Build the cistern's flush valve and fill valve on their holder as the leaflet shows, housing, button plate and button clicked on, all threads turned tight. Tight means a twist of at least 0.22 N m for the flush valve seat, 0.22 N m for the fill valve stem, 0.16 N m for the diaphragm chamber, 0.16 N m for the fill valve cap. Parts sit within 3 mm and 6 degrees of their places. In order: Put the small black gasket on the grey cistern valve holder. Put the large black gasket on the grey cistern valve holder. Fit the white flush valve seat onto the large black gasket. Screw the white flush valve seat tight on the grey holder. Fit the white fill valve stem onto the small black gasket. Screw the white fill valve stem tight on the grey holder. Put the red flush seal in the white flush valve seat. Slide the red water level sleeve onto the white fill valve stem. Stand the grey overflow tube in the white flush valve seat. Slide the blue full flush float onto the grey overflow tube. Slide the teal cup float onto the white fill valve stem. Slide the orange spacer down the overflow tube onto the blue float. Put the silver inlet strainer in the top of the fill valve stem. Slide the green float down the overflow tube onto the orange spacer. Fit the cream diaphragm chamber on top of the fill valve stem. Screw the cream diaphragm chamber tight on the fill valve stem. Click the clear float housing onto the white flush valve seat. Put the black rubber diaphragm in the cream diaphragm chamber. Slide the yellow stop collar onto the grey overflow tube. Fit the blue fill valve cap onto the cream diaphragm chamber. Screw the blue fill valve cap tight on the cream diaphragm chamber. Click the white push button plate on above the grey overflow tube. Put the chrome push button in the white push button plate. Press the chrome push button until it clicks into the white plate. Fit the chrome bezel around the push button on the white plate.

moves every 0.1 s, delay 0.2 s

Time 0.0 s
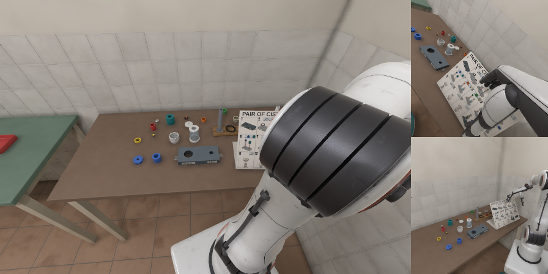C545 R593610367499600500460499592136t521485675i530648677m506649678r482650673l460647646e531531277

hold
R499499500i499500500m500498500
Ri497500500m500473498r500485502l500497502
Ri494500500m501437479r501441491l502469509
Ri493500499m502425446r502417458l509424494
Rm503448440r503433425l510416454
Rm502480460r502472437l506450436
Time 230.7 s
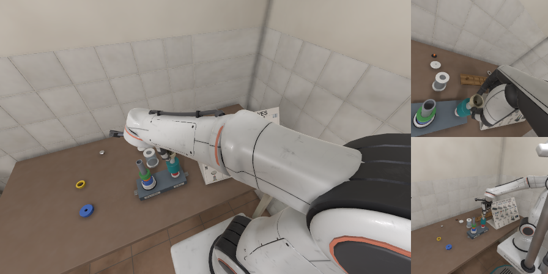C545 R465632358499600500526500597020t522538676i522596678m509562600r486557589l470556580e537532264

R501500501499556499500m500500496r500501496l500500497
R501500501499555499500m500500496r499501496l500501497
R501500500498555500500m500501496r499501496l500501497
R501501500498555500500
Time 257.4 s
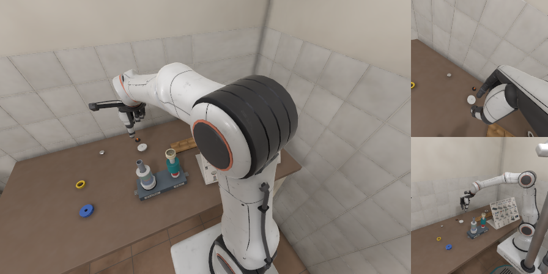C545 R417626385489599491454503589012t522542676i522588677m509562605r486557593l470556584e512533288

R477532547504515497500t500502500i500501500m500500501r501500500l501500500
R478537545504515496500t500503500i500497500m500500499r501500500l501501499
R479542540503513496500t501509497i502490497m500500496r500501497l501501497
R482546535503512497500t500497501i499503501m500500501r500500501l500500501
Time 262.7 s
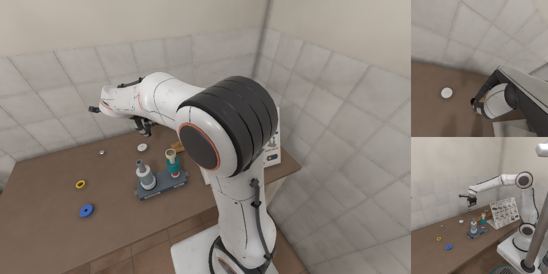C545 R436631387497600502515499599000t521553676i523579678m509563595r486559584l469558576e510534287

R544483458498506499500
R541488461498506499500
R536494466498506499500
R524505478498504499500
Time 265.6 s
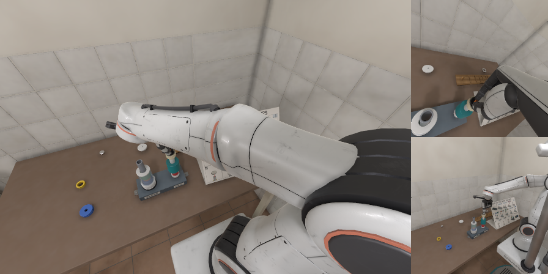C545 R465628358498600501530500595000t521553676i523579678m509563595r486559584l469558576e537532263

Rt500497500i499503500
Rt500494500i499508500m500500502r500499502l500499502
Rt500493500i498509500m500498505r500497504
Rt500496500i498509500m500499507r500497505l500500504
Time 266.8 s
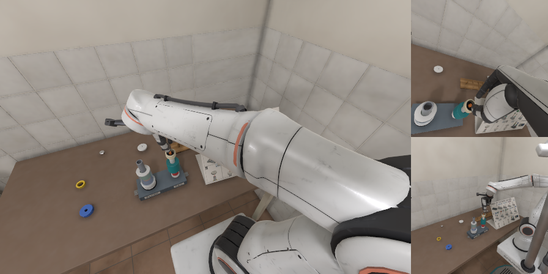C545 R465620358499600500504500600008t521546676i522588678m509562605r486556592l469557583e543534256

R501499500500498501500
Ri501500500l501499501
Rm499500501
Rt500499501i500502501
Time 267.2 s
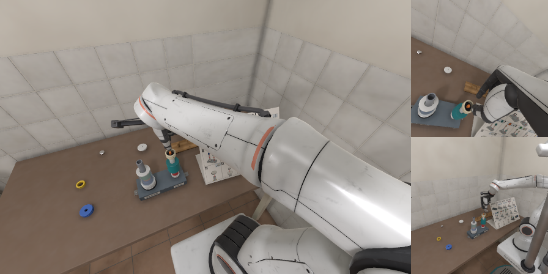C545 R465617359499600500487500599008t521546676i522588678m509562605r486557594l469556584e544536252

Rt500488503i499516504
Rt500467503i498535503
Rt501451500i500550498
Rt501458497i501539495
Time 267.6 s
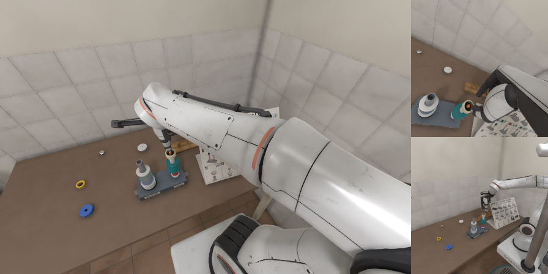C545 R465617359498600500487500599021t521538679i522599681m508562606r486557594l470555585e545536252

Rt500472495i501523495
hold
hold
Rm501500500
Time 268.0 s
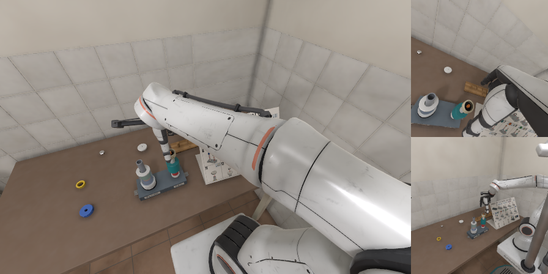C545 R465617359498600500487500599095t521487676i523647677m508562606r486557594l470555585e545536252

Ri499500500
hold
Ri499500500
R499493500
R497485499500499501500t501501500i500499500
R486486498500498502500t501506502i500494502
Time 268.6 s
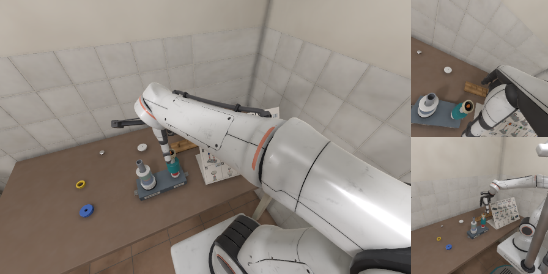C545 R465617359498600500487500599099t521484675i522648676m509562606r486557594l470555585e545536252

R471494498499497502500t500511501i500489501
R460504497499497502500t500515501i500485501
R456509497500497503500i500488500
R457511496500497503500t500510500i500489500
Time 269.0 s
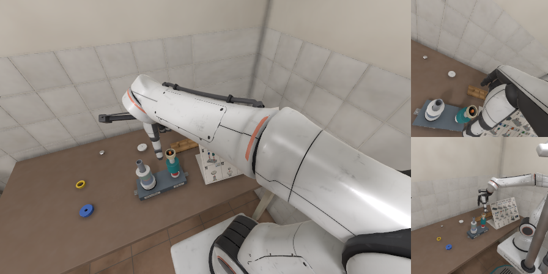C545 R456613358496600499484500599084t522494677i522638678m509562606r486557594l470555585e543535255

R457512496499497503500t500511500i500488500
R457513497499497504500t500511500i500488500
R458514496499497504500t500510500i500488498
R458515496500497504500t500509500i500488490
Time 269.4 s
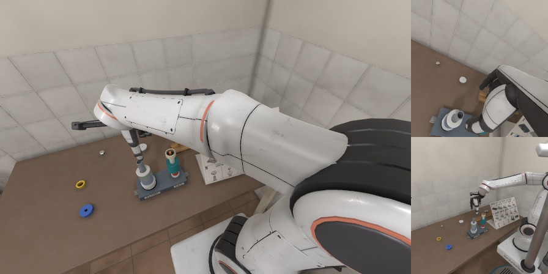C545 R437618356494600498480500598061t522509677i522621678m509562606r486557594l470555585e535532265

R458515496500497504500t500509496i501488482
R459516497499498504500t500509491i502490482
R459517497499498504500t501510482i501497491
R458518496500497504500i501498497
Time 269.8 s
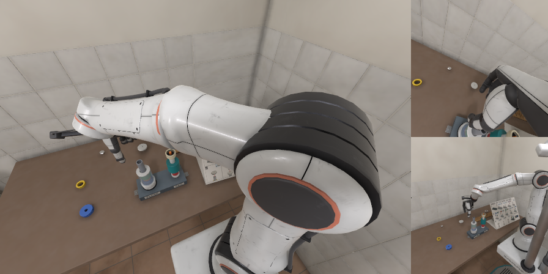C545 R418625354490599497476500597040t522522675i523603663m509562606r486557594l470555585e524531274

R459517496500497504500t500504490i500499499
R460518497500497504500t499501500i500499500m500500499
R461519497500498503500t500503500i500497499m500500496r500501497l500501497
R461521497499498503500t501502497i500500499m501500500r499500500l500501500
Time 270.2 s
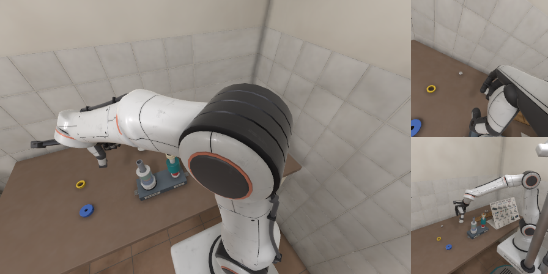C545 R400633352487599496473501596029t523531658i524600657m509562606r486557594l470555585e510533281

R462521497499498504500t500501498i500499499m500500501l500500501
R463522497500497504500t501501497i500501500m500500502r500500502
R463523497500497504500
R464524497500498504500
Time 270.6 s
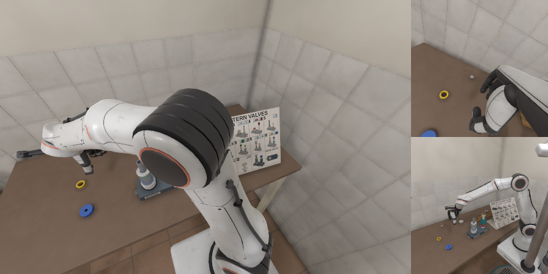C545 R382642351484599494469501595027t523533656i524599656m509562605r485557594l470556585e496537286

R464526497500498504500
R466527498500498503500
R468530498499498503500
R472531498499498504500
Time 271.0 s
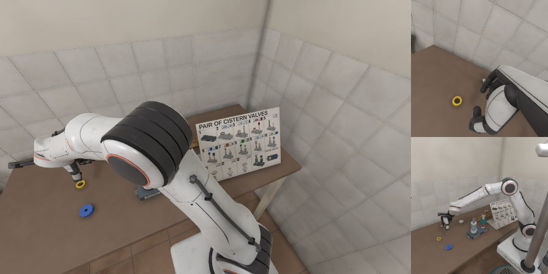C545 R366653349482598493466501594026t524534655i524599656m509562605r486557594l470556585e482545290

R478532498500498504500
R484531499
R491528500500499502500
R496523500500499502500
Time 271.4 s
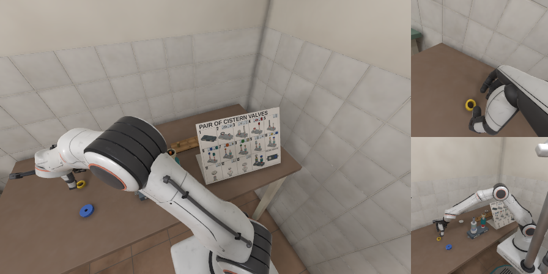C545 R354668348479597491463501593026t524534655i524599656m509562605r486557594l470556585e470554294

R500518500
R501511500
hold
hold
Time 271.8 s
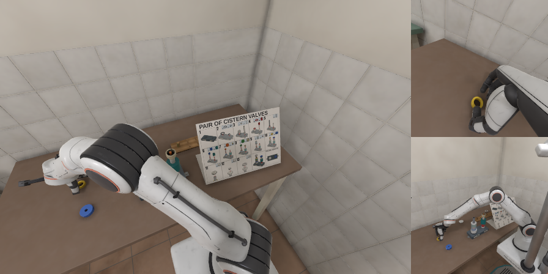C545 R352678348478597490462501592026t524534655i524599656m509562605r486557594l470556585e465560295

hold
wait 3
R502497500
hold
hold
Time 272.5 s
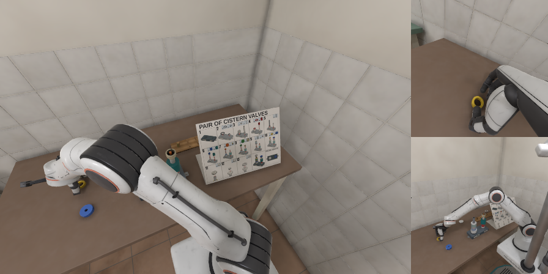C545 R352678348478597491462500592026t524534655i524599656m509562605r486557594l470556585e464560296

hold
R501500499
R501502499
R501504499
R501504499500500501500
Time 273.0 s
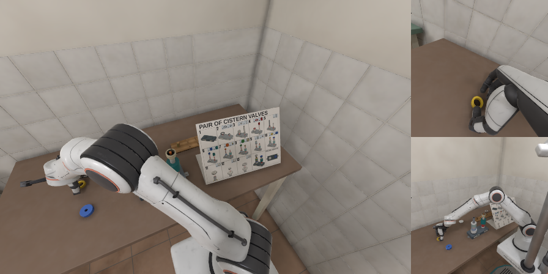C545 R352678348478597491462500592026t524534655i524599656m509562605r486557594l470556585e464560296

R502504499
R502505499
R501505499
R501505499
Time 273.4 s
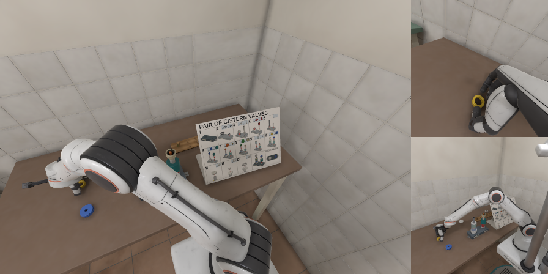C545 R352680348477597491462500592026t524534655i524599656m509562605r486557594l470556585e464561296

R501504500
R502504500
R502504500
R501504499
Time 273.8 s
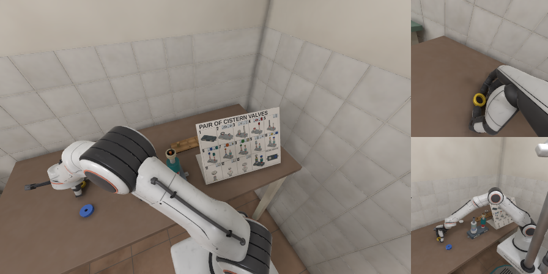C545 R352683348477597490462500592026t524534655i524599656m509562605r486557594l470556585e463562296

R501499499
hold
hold
hold
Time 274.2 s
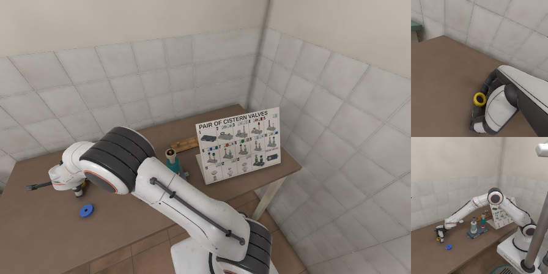C545 R352684348477597490462500592026t524534654i524599656m509562605r486557594l470556585e462562296

R501499500i500500501
Rt499499501
Rt500504501i500497501
Rt500506500i500495500
R501499500t501506500i501495500
Ri501495500
Rt500498500i500499500
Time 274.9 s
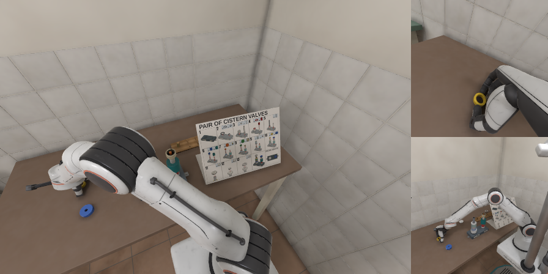C545 R352683348477597491462500592020t524538655i524596657m509562605r486557594l470556585e463562296

Rt500500499i500497499m500500498r500500498l500500498
Rt500504498i501496498m500499495r500500496l501500496
Ri501495498r500500496l501501496
Rt500506499m500500495r500500496l501501496
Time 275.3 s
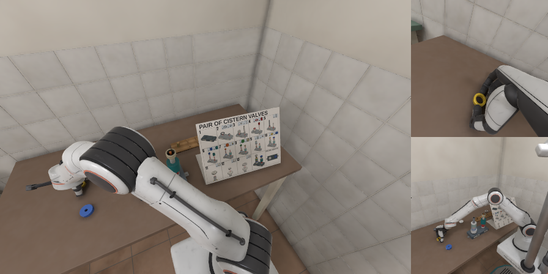C545 R352684348477597491462500592019t524537654i524594656m509562604r486557593l469556584e463562296

Rt500503499i500497499m500500495r500500496l501501496
Rt500502500i500498500m500500496r500500496l500501497
Rm500501497r500501496l500501497
hold
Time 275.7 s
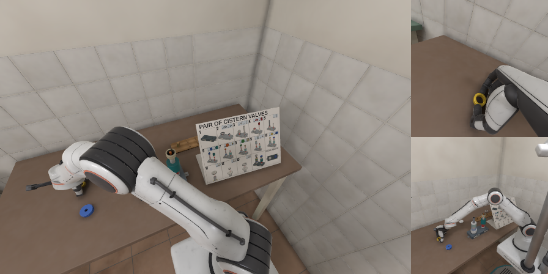C545 R352684348477597491462500592018t524538654i524593656m509561597r486557587l470557578e463562296

Rr499502499
hold
R502495499
R502480499
R505463499500498500500
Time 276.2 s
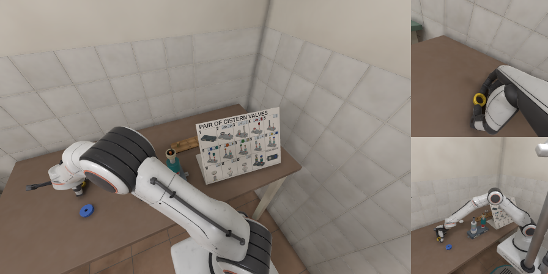C545 R352683348477597490462500592019t524538655i524594657m509562595r486559584l470558576e463562296

R516450499500496500500t501503499i500497499l500500501
R530446500500494500500
R541447499500492500500t501504499m500500499r500501499l501500500
R548453498499491499500i501496499m500501497r500501497l501500498
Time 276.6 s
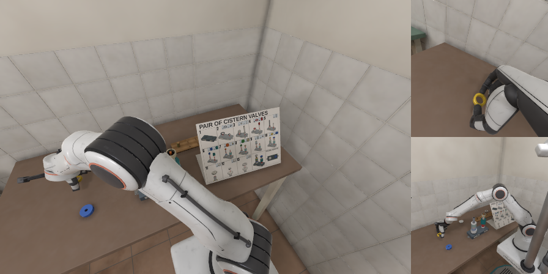C545 R356667348477597490458499591018t524538655i524593657m509562595r486559585l469558576e470555294

R552459498499491499500t501505498i501495498m500501496l501501497
R553463498499491499500r500501497l500501497
R550469498499492499500t501506498i501494497m500501498r500501497
R548473499499492499500i501494498m500501498
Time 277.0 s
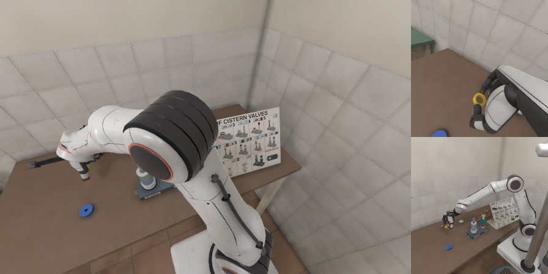C545 R376648347478597488447499585018t524539654i524593656m509563591r486560582l469559574e491540290

R546477499499492499500
R546478498499492498500
R547479498499492498500
R549479498499492499500
